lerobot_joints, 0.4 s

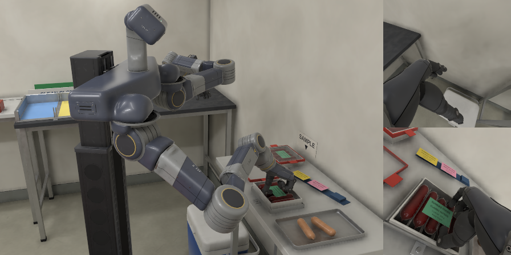R joints 19 64 -84 96 34 -74 53, 496 37 33, 2 1 -100, 92 40 2, 29, tips 16 16 107, 16 76 108, 7 43 70, -10 41 62, -22 39 57. L joints 53 100 86 92 -61 -111 -57, 164 625 201, 45 -30 -84, -37 -92 13, 96, tips 15 12 123, 21 -106 124, 4 -106 125, -13 -107 122, -28 -104 102. Torso joints 521. Base. Camera 361 -1078 694, -14 92 -36, 99 14 -1
{"right_j1.pos": 18.7, "right_j2.pos": 63.9, "right_j3.pos": -84.0, "right_j4.pos": 96.2, "right_j5.pos": 34.3, "right_j6.pos": -73.8, "right_j7.pos": 52.8, "right_grip.pos": 30, "right_thumb_x.pos": 16.2, "right_thumb_y.pos": 15.7, "right_thumb_z.pos": 107.0, "right_index_x.pos": 16.1, "right_index_y.pos": 76.0, "right_index_z.pos": 108.0, "right_middle_x.pos": 6.5, "right_middle_y.pos": 43.4, "right_middle_z.pos": 70.4, "right_ring_x.pos": -9.7, "right_ring_y.pos": 41.0, "right_ring_z.pos": 62.1, "right_little_x.pos": -21.6, "right_little_y.pos": 39.2, "right_little_z.pos": 56.6, "left_j1.pos": 53.0, "left_j2.pos": 99.5, "left_j3.pos": 86.3, "left_j4.pos": 92.4, "left_j5.pos": -60.9, "left_j6.pos": -110.6, "left_j7.pos": -56.9, "left_grip.pos": 100, "left_thumb_x.pos": 15.0, "left_thumb_y.pos": 12.0, "left_thumb_z.pos": 123.1, "left_index_x.pos": 21.1, "left_index_y.pos": -105.7, "left_index_z.pos": 124.2, "left_middle_x.pos": 4.0, "left_middle_y.pos": -106.2, "left_middle_z.pos": 125.3, "left_ring_x.pos": -12.6, "left_ring_y.pos": -106.9, "left_ring_z.pos": 121.5, "left_little_x.pos": -28.1, "left_little_y.pos": -104.4, "left_little_z.pos": 102.2, "t1.pos": 520.8, "forward.pos": 0.0, "left.pos": 0.0, "turn_left.pos": 0.0}

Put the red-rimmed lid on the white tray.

{"right_j1.pos": 18.4, "right_j2.pos": 64.5, "right_j3.pos": -83.3, "right_j4.pos": 96.6, "right_j5.pos": 34.8, "right_j6.pos": -74.5, "right_j7.pos": 52.8, "right_grip.pos": 29, "right_thumb_x.pos": 16.2, "right_thumb_y.pos": 17.1, "right_thumb_z.pos": 106.1, "right_index_x.pos": 15.7, "right_index_y.pos": 75.9, "right_index_z.pos": 108.0, "right_middle_x.pos": 6.5, "right_middle_y.pos": 43.4, "right_middle_z.pos": 73.4, "right_ring_x.pos": -9.7, "right_ring_y.pos": 41.0, "right_ring_z.pos": 65.1, "right_little_x.pos": -20.7, "right_little_y.pos": 39.2, "right_little_z.pos": 59.7, "left_j1.pos": 52.9, "left_j2.pos": 99.5, "left_j3.pos": 86.3, "left_j4.pos": 92.4, "left_j5.pos": -60.9, "left_j6.pos": -110.5, "left_j7.pos": -56.9, "left_grip.pos": 100, "left_thumb_x.pos": 15.0, "left_thumb_y.pos": 11.9, "left_thumb_z.pos": 123.1, "left_index_x.pos": 21.1, "left_index_y.pos": -105.6, "left_index_z.pos": 124.2, "left_middle_x.pos": 4.0, "left_middle_y.pos": -106.2, "left_middle_z.pos": 125.3, "left_ring_x.pos": -12.6, "left_ring_y.pos": -106.9, "left_ring_z.pos": 121.5, "left_little_x.pos": -28.2, "left_little_y.pos": -104.4, "left_little_z.pos": 102.2, "t1.pos": 520.9, "forward.pos": 0.1, "left.pos": 0.0, "turn_left.pos": 0.0}
